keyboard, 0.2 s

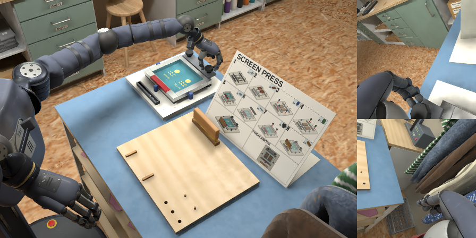R -236 734 425, 0 100 0, 99 0 -15, 96, tips 15 -12 123, 21 106 124, 4 106 125, -13 107 122, -28 104 102. L 132 985 1240, 0 100 0, -100 0 -1, 34, tips 15 -21 125, 24 -71 125, 6 -71 126, -10 -42 56, -22 -42 50. Base. Camera 1933, 0 72 69, 100 0 0

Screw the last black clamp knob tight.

L> a1 s1 q17 z8 thumb 0 1 0 index 0 -3 0 middle 0 -3 0 ring 0 2 6 little 0 2 5
